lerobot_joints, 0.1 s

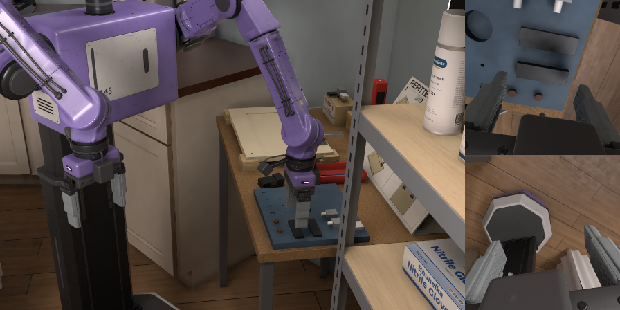R joints 166 28 5 140 118 44 -149, 340 -250 981, 0 0 -100, -1 -100 0, 94. L joints 124 -14 -1 93 26 -36 56, 514 178 850, 0 0 -100, 77 -64 0, 80. Torso joints 786. Base. Camera 1145 -757 1548, -60 67 -44, 74 67 1
{"right_j1.pos": 165.5, "right_j2.pos": 28.2, "right_j3.pos": 4.9, "right_j4.pos": 140.3, "right_j5.pos": 117.6, "right_j6.pos": 44.0, "right_j7.pos": -149.0, "right_grip.pos": 100, "left_j1.pos": 123.6, "left_j2.pos": -14.0, "left_j3.pos": -0.7, "left_j4.pos": 93.5, "left_j5.pos": 25.7, "left_j6.pos": -35.5, "left_j7.pos": 56.3, "left_grip.pos": 85, "t1.pos": 785.8, "forward.pos": 0.0, "left.pos": 0.0, "turn_left.pos": 0.0}

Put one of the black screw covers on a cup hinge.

{"right_j1.pos": 165.6, "right_j2.pos": 28.2, "right_j3.pos": 4.9, "right_j4.pos": 140.3, "right_j5.pos": 117.6, "right_j6.pos": 44.0, "right_j7.pos": -149.0, "right_grip.pos": 100, "left_j1.pos": 122.9, "left_j2.pos": -14.0, "left_j3.pos": -0.8, "left_j4.pos": 93.0, "left_j5.pos": 25.6, "left_j6.pos": -35.2, "left_j7.pos": 56.0, "left_grip.pos": 85, "t1.pos": 785.8, "forward.pos": 0.0, "left.pos": 0.0, "turn_left.pos": 0.0}
